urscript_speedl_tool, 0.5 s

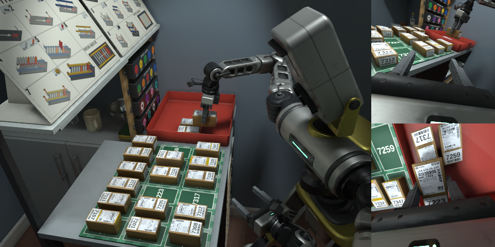R 49 676 1092, -17 98 3, 18 0 98, 52. L 153 705 658, -54 0 84, 84 0 54, 76. Base. Camera 783, -3 54 84, 100 5 0

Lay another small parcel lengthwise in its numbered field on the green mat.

speedl(in_tool([0.070, -0.227, 0.017, -0.01, -0.01, 0.03]), a=5) # right
rq_move(145) # right
speedl(in_tool([0.000, 0.000, 0.000, 0.00, 0.00, 0.00]), a=5) # left
rq_move(79) # left
set_base([0.000, 0.000, 0.000])
